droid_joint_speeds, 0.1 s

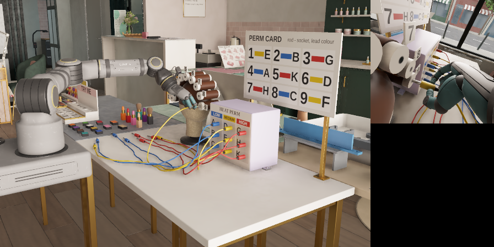R joints -59 81 -87 75 45 59 99, 625 36 167, 50 -4 -86, -8 -100 0, 3, tips 13 28 90, 17 48 92, 6 37 54. Torso joints 578. Base. Camera -202 -1170 486, 53 81 -25, 83 -55 0

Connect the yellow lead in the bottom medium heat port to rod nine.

[0.16, 0.03, 0.02, -0.23, -0.01, 0.05, 0.06, 1.00, 0.004, 0.022, -0.012, 0.007, -0.020, -0.020, 0.000, 0.000, 0.000, 0.000, 0.000, 0.000, 0.00]
